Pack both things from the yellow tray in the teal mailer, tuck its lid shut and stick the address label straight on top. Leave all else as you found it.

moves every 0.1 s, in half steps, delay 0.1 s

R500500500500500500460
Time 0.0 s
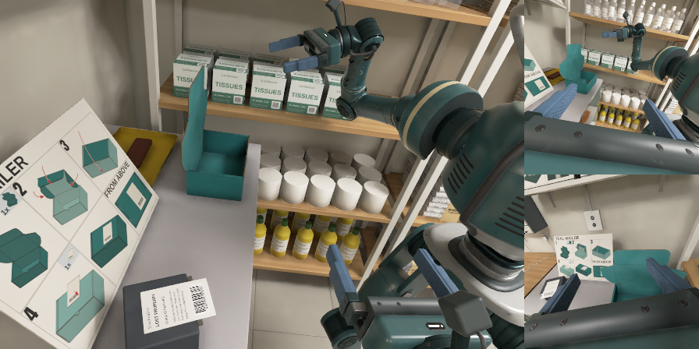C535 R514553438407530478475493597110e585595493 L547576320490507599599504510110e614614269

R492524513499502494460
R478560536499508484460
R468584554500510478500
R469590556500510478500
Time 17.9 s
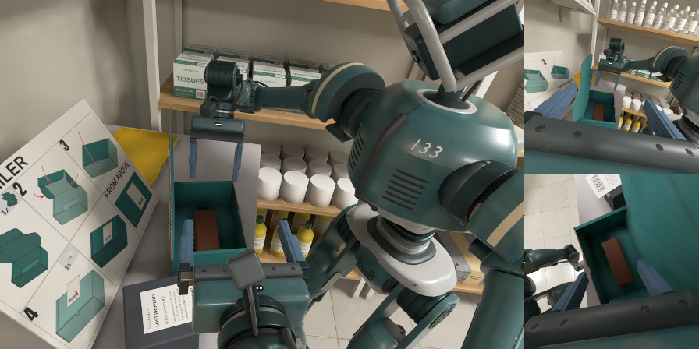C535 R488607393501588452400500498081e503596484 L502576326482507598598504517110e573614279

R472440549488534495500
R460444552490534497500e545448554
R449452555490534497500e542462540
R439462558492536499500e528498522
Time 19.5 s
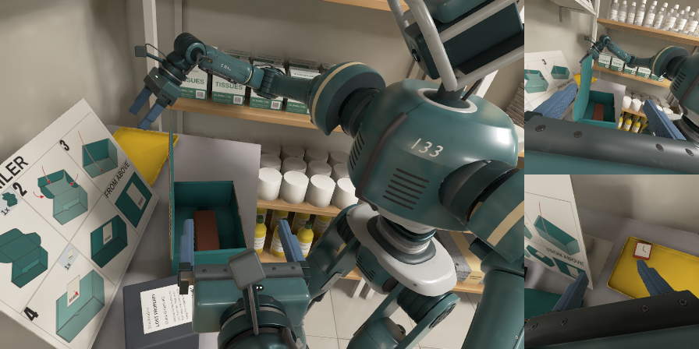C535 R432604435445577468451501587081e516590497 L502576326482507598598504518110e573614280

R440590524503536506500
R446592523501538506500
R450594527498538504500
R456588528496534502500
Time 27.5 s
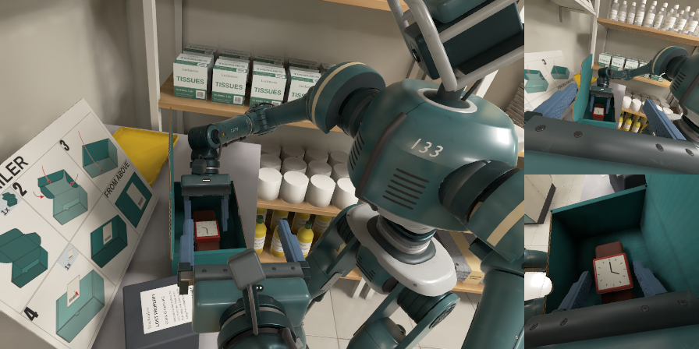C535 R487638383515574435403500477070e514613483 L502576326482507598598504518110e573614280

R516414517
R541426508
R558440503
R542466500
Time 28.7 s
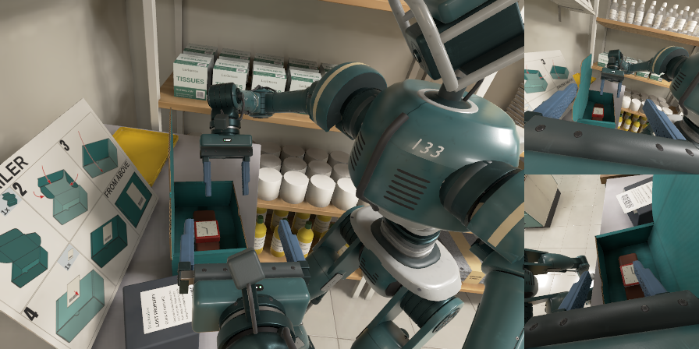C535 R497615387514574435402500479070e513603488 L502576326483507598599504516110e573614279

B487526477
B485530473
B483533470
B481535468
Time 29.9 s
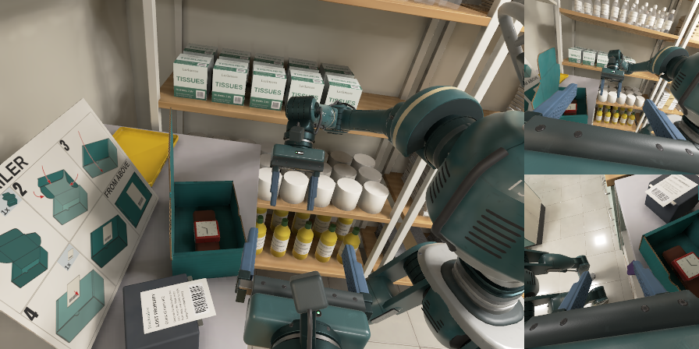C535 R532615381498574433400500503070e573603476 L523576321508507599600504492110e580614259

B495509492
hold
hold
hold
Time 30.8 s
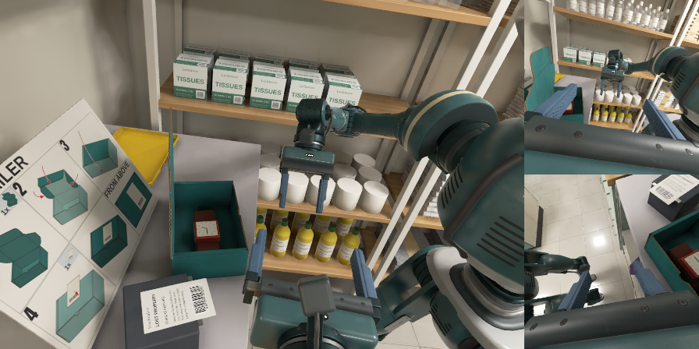C535 R536615380496574433400500506070e579603473 L525576320510507599599504489110e580614256

Le512470459
L500498500e514458447
Le514452447
Le513450452
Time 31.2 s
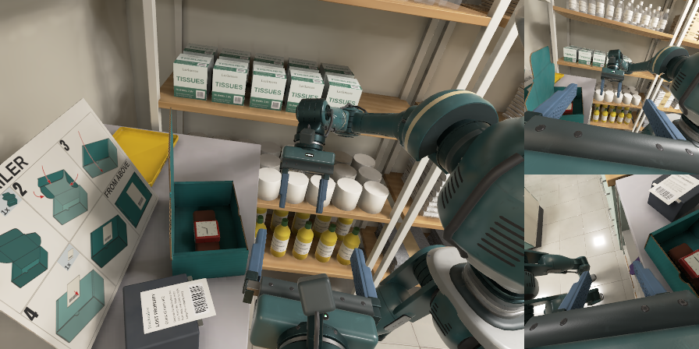C535 R536615380496574433400500506070e579603473 L525576321510508599599504489110e582609249

Le512448459
L499498498e511448463
Le509448469
Le510446470
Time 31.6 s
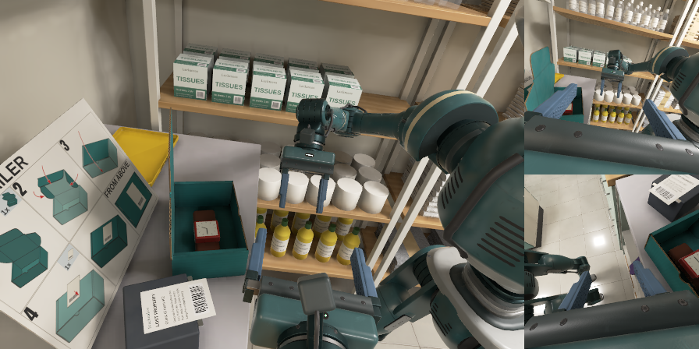C535 R536615380496574433400500506070e579603473 L525576321511508599599504489110e585598240

Le508448476
Le505448481
Le506446483
L498498501e504450488
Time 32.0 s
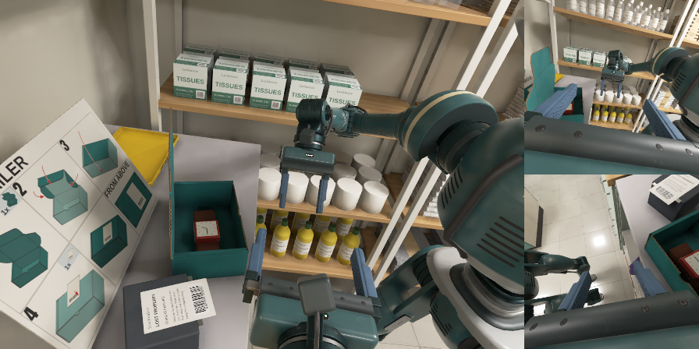C535 R536615380496574433400500506070e579603473 L525576320511508599599504489110e586586235

Le503450490
Le502452493
L500500500501498502500e503448492
Re499504498 Le503448497
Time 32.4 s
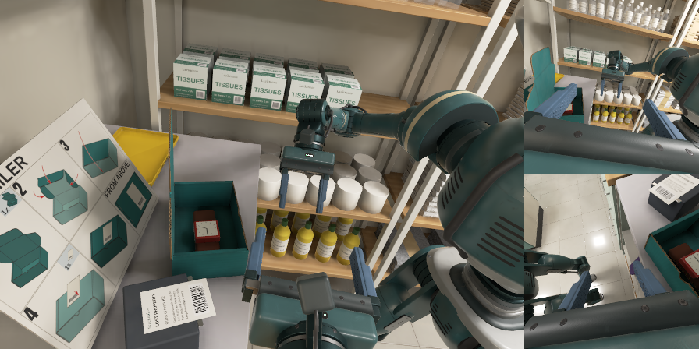C535 R536615380496574433400500506070e579603473 L525576320511508599599504489110e587576233

Re501502497 L500498500500500500500e500452500
Le497464503
hold
L500502500
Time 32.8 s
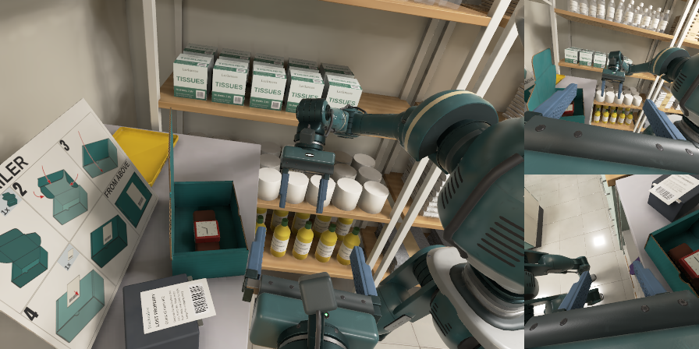C535 R536615380496574433400500506070e579603473 L525575320510507599599504490110e587566233

hold
hold
R477504513498516501464 L478510504495486498460
R454506526498532501500 L454520509489472494460
R447506534499538503500 L444524511486466492460
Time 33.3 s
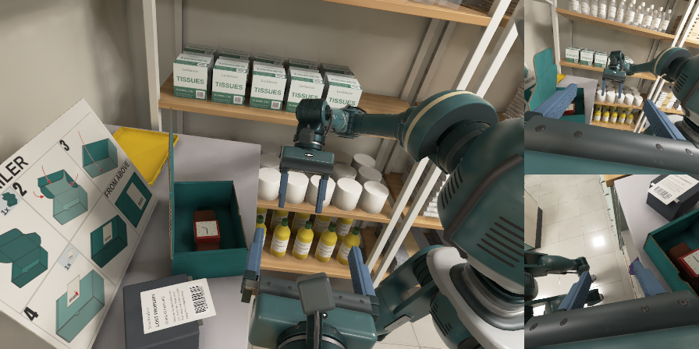C535 R534615381493574433400500510069e580603474 L523576321507509599600503493106e587566233

R447506534497538503500 L444524511488466492460
R447508534497538503500 L445524508488464492460
R447508534497538503500 L445526508486464492461
R447506534497540503500 L445526508486466492500
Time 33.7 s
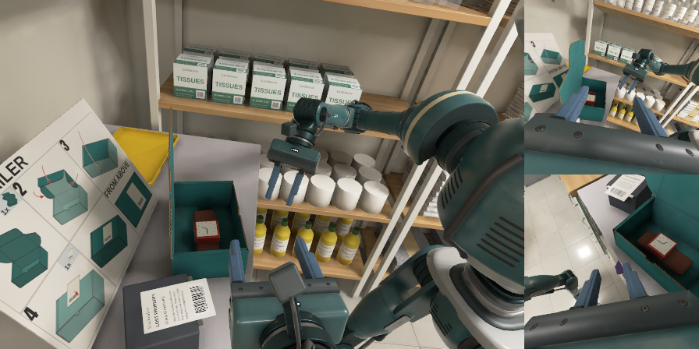C535 R523617388474573436407499537034e585600477 L511582323482518597598498518070e586564233

R447506534496540501500 L445526507486466492500
R445506536498538501500 L446526506486464492500e487464516
R447508536499538503500 L446524506487464494500e483458522
R447508536497538503500 L446524506489466494500e477452530
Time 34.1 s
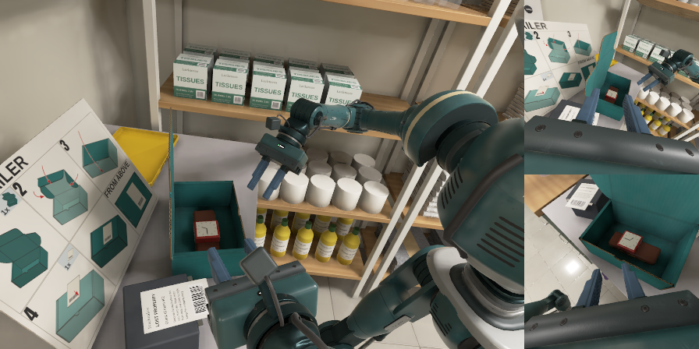C535 R511618396455571445422499562034e586600477 L500587324460529587590496543040e584558236

R449508535497538503500 L446524506488466492500e474448538
R448506537499538503500 L448524503486466492500
R448506537499540503500 L448524503486464492500
R451506539496538501500 L448526503486464492500
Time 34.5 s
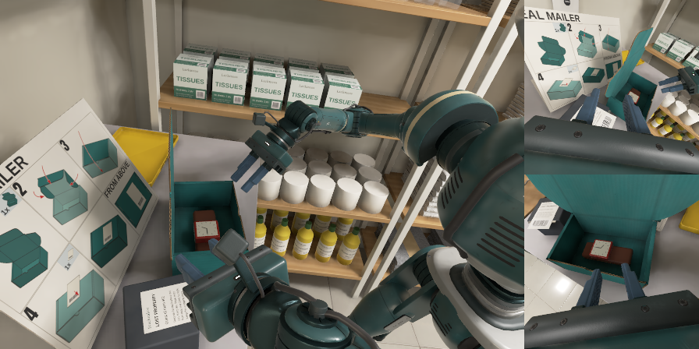C535 R500620404440569459442498582034e585604475 L488592326442539571577497564040e578548244

R451506539496538501500 L452522504486468492500
R451508539497538503500 L471514503492480497500
R456508535499536503500 L491504499497492499500
R473504519501524502500 L501502497
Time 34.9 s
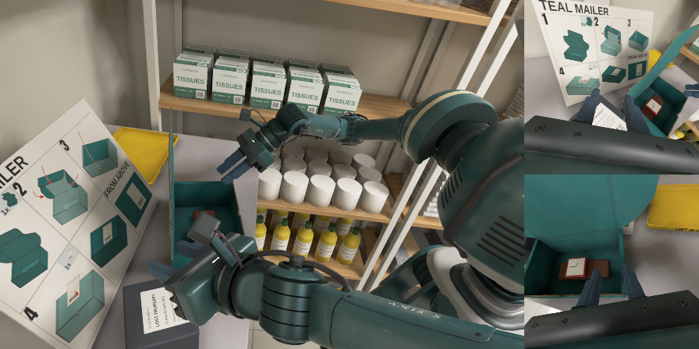C535 R489621412430567476468500595034e582609471 L479597326430547554561500579040e572537257

R490500506
R499500503
hold
R499502498 L497502503
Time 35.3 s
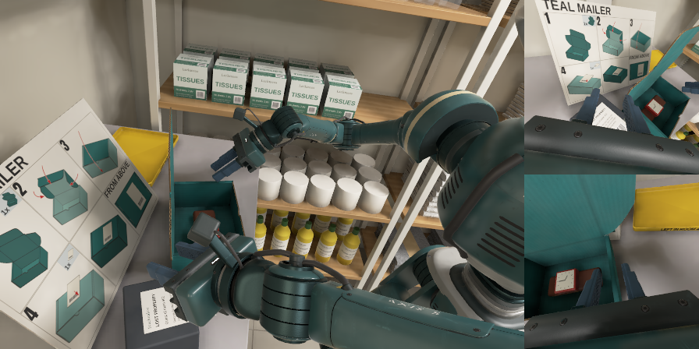C535 R486622415427567484478500598034e580611469 L479597326430547553560500580040e572537258

R492518497 L474518521
R483534496 L451534539
R477542496 L445538541
R474538495 L453530533
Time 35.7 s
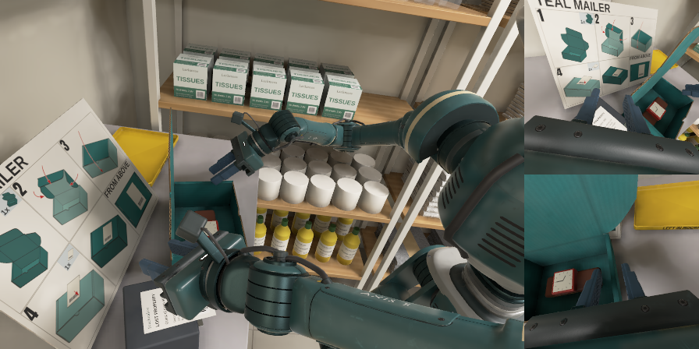C535 R484626414428567484478500598034e579613467 L474601330430547554561500580040e567540262

R476534492498500501500 L462524528
R476530494 L469522525
R486520497 L482514514
R496506500 L493504505
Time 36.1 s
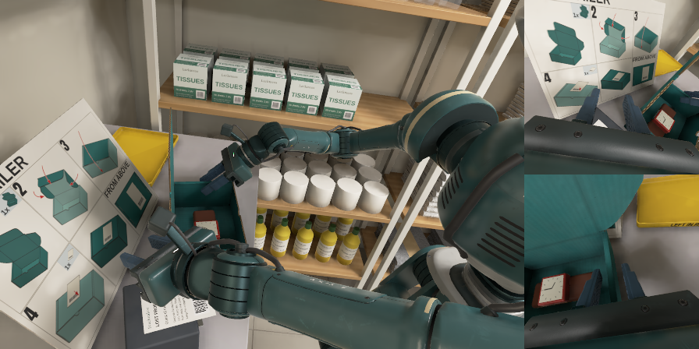C535 R479633413427567483478500598034e578617463 L465606337430547554561500580040e561548270

hold
R500500500500500500466
R500500500
hold
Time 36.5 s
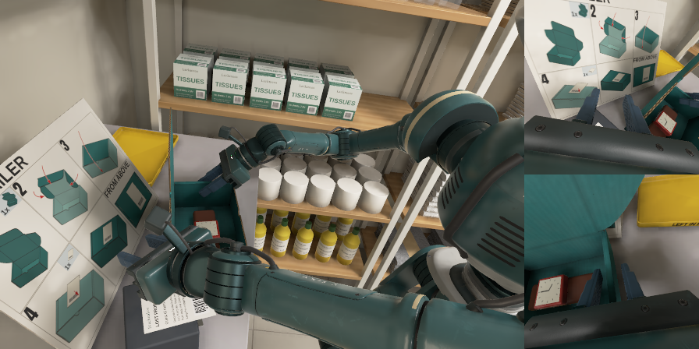C535 R478634413427567483478500598027e578617463 L464607338430547553561500580040e560549271

hold
hold
hold
L504500500500500500504
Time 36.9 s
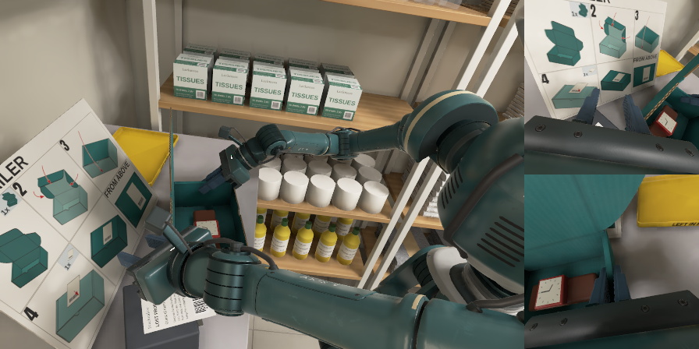C535 R478634413427567484478500598009e578617463 L464607337430547553560500580040e560549271

L524500506
L544500513500500500506
L550500523499502503500
L547500531499504503511
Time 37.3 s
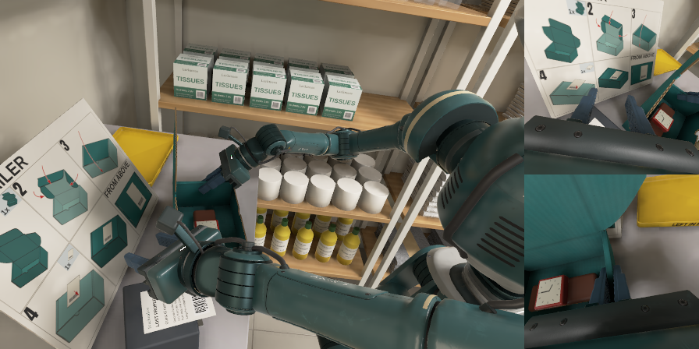C535 R478634413427567483478500597009e578617463 L469607338430547553560500580049e561546269

L533500536499514503500
L520502535499524503512
L509502533499532503500
L501500536499536503500
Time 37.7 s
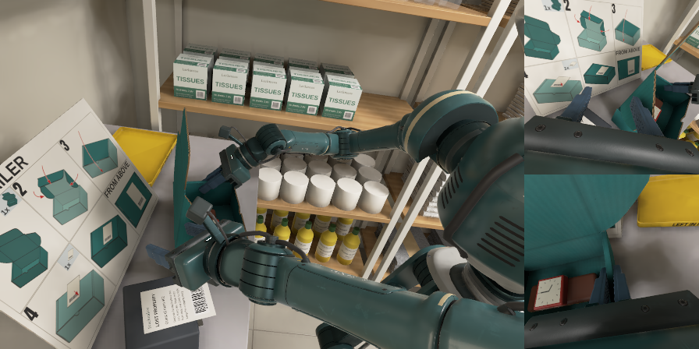C535 R478634413428567483477500597009e578617463 L476607345434546560568502573069e562547268

L494500541500538500500
L490500545500540500500
L484500547500540500500
L482500548498538501460
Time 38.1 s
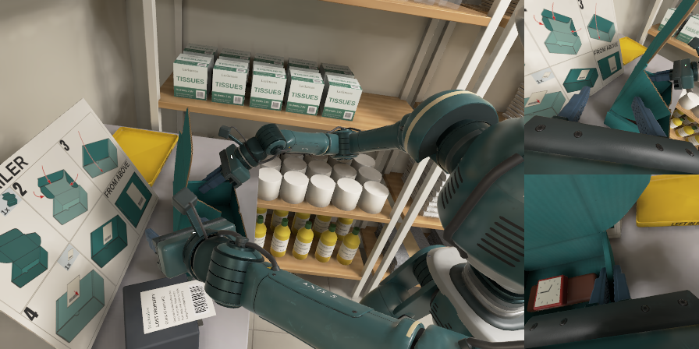C535 R478634413427567483478501598009e578617463 L475607352452546575585503552070e559558268

L488500546499532503460
L494500541498528507460
L508500538498522511460
L515502533496514512460
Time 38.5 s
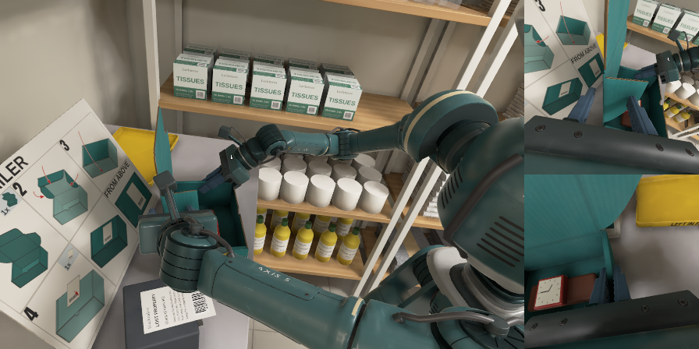C535 R478634413427567484479500598009e578617463 L473607361472547584596506529049e554567281

L512502521497508510460
R499500498500498500517
R500500500 L501500502
hold
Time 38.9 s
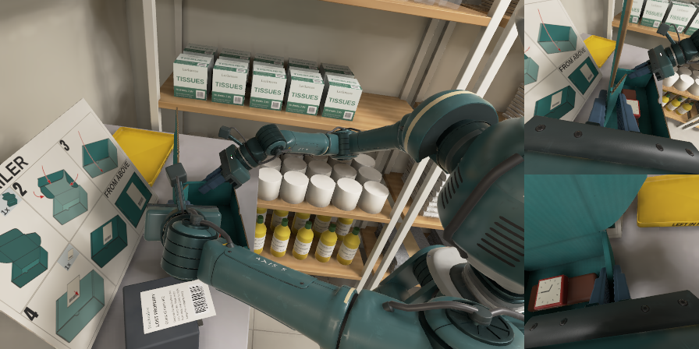C535 R478634413427567483478500597012e578617463 L475607366475546585597512521013e554568283

hold
hold
hold
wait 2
L497498499
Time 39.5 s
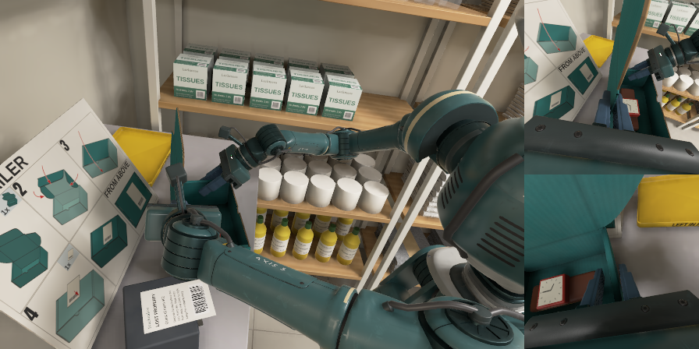C535 R478634413427567484478500597026e578617463 L475607366475546585597512522007e554568284

hold
hold
hold
R498456501500498500474
R493412503499494498500
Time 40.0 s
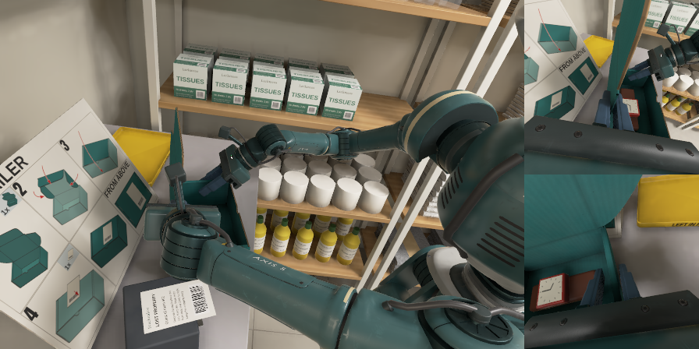C535 R478634413427567484478500597026e578617463 L475607366475546585597512522006e554568284

R482398509501484497500
R472408515502472495500
R467412519502466495500
R465412520502464495500
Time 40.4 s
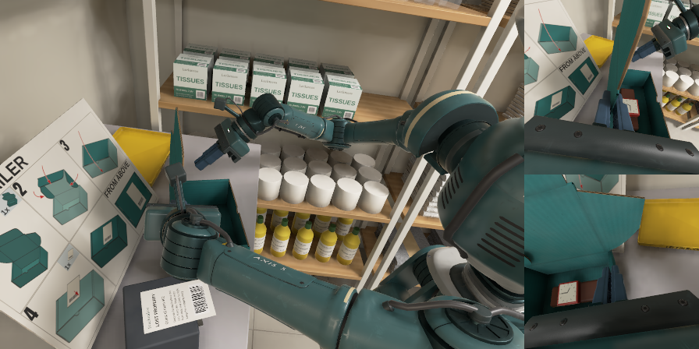C535 R474615414431569476467500594000e570608465 L475607366475546585597512522006e554568284

R463416521502464495500
R458422519502466495500
R442450516501474497500
R428484513502486499500
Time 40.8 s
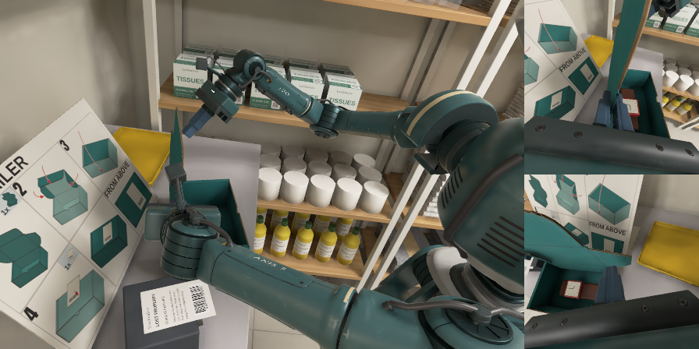C535 R466597419443572460443500582000e558597462 L475607366475546585597512522006e554568284

R431520499
R441542482
R450554472
R461554472
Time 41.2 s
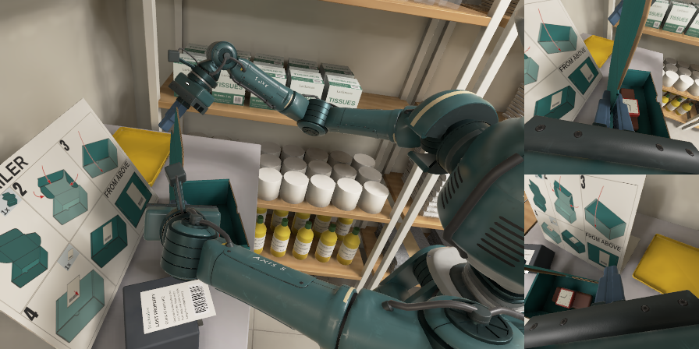C535 R452598418446572456438501578000e548593452 L475607366475546585597512522006e554568284

R495538491
R527520515e526526522
R544510526
R548512520
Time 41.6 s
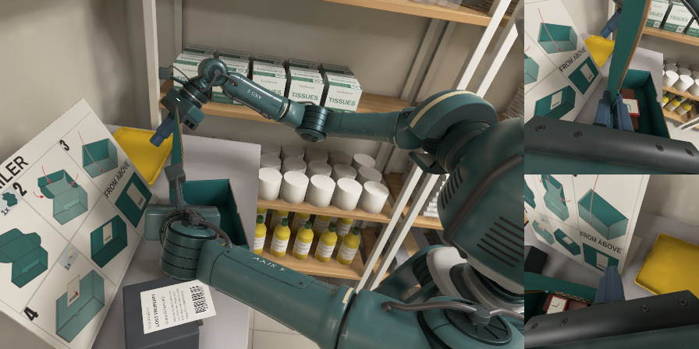C535 R450606416446572457438500579000e549597451 L475607366475546585597512521006e554568284

R549512511497498499500
R550512502
R551512493495498498500
R549514483492498497500
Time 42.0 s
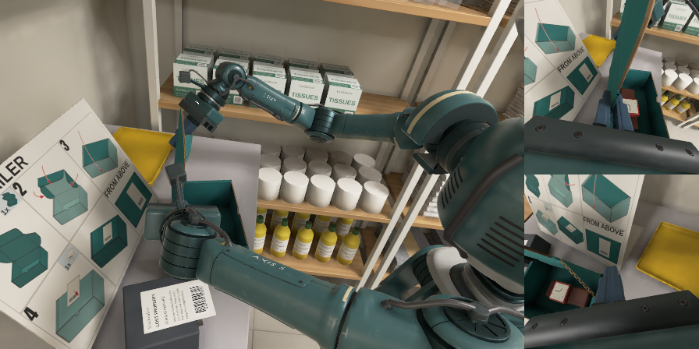C535 R461608419446572456438501578000e557601459 L475607366476547585597512520006e553568284

R546514474487496494500 L497498499500498500500
R540514465484496493500 L498500501500502500500
R533514457482496492500 L498500501500506500500
R523512455481494490500 L499500503500508500500
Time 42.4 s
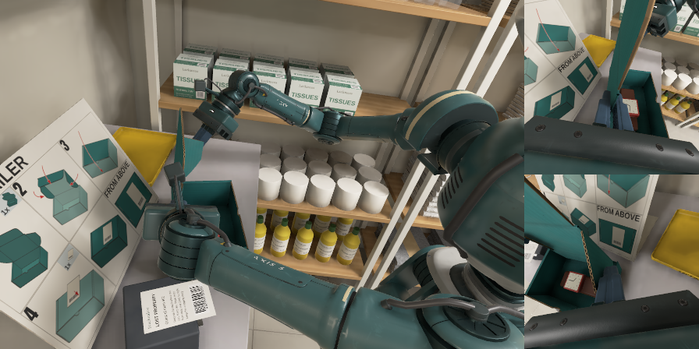C535 R470611414449570449437509577000e564604463 L475607366477547585597512519006e553568285

R513510467488496492500
hold
hold
R499502498500498500500
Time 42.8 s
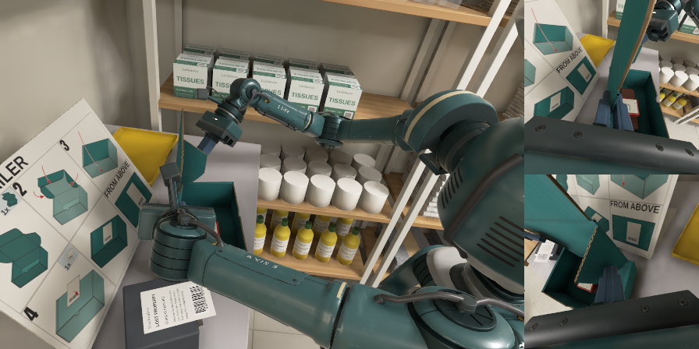C535 R474613408453567443436519574000e564607462 L474607365480547586598512516006e553569287

hold
hold
R513510499500504500500 L514504508498500516500
R525518499500510500500e528514513 L523508510493500533500
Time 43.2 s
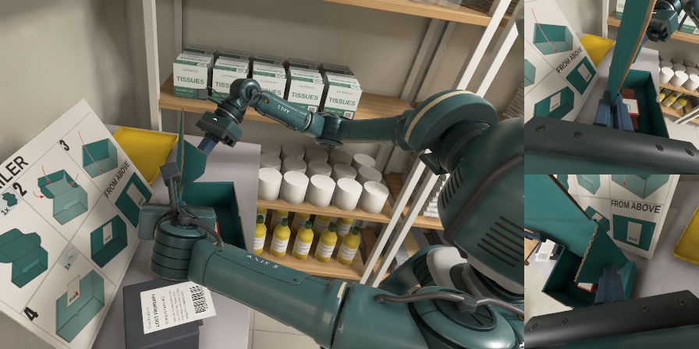C535 R474613408453567442435519574000e564607462 L474607365480547586598512516006e553569287

R530522499500510500500 L531512507492500540500
R528524500500508500500 L528514506491500538500
R520524503 L526516507491500538500
R517522504 L524518508490502536500
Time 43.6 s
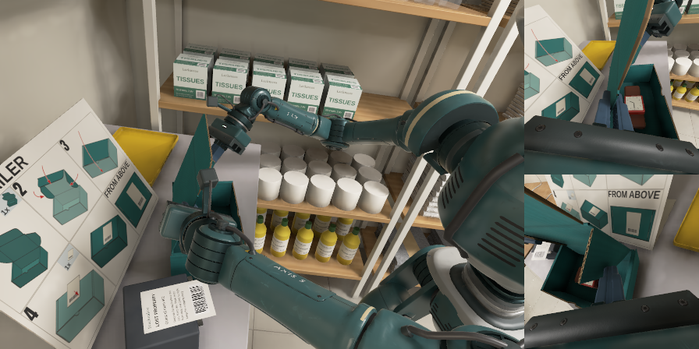C535 R479617408450567445441519578000e571609465 L480609367468544584591538515006e555568275

R511514517 L522518507493502533500
R506504532 L519518505494502528500
R505476545 L517516504495500521500
R506450549502496499500 L512514504495500515500
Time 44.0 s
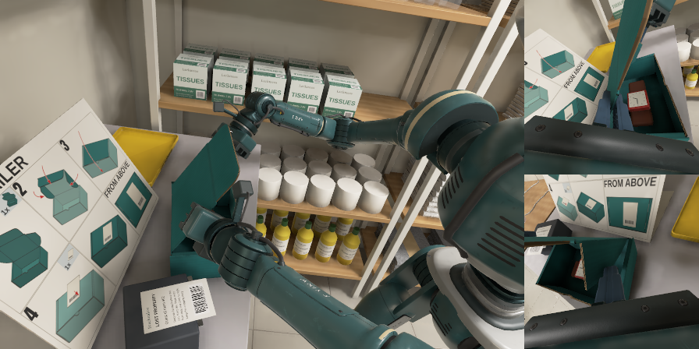C535 R482620412449567446441519578000e575609468 L485611368457539582579560513006e557569270

R512422532504490500500 L510514503496500512500
R518408508507488502500 L507516502497502514500
R525414482507488502500 L507516502496502512500
R529432463506488500500 L506514500496500512500
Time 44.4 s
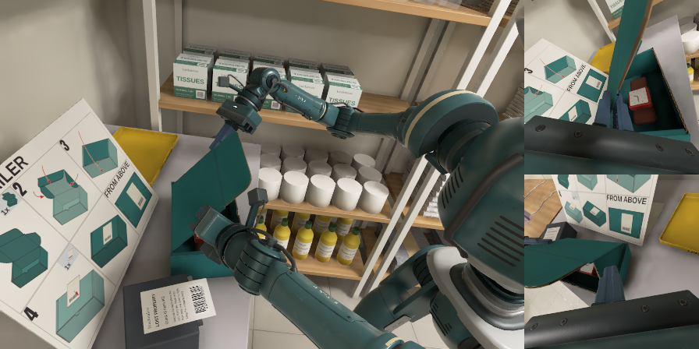C535 R485605418452568445436516575000e574601472 L487613368453535581571569511006e558571268

R534456438504488499500e471494486 L504514500497500510500
R540476416504490499500e470506477 L504514500497500508500
R543490402504490499500 L502514499497500508500
R542494400504492500500 L502514499498500507500
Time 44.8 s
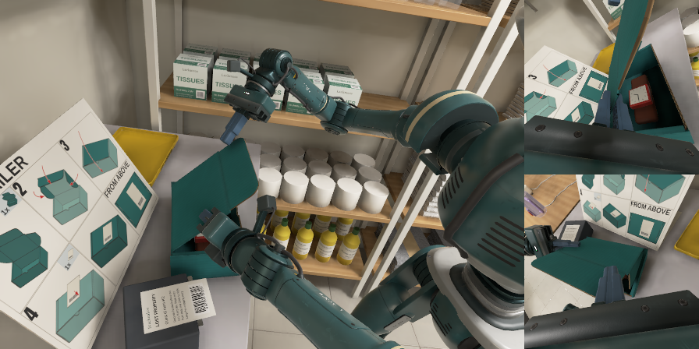C535 R492595406457571444431514571000e568599469 L488614369450532580564576510006e558573267

R540500399503494501500 L502512499498500505500
R537504397502494499500 L502512499499500503500
R536512400
R535518409498498501500
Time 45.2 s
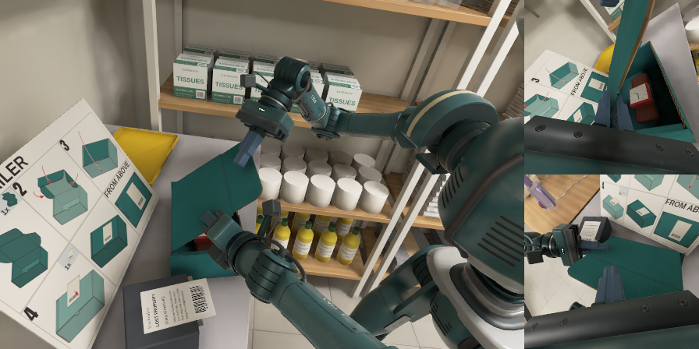C535 R501594384460572444427512567000e560601461 L489615369448530580560580509006e559575266

R535530437494500502500 L497508499499500498500
R533540470493500503500
R525552492493500505500
R515560501491498505500e552538523
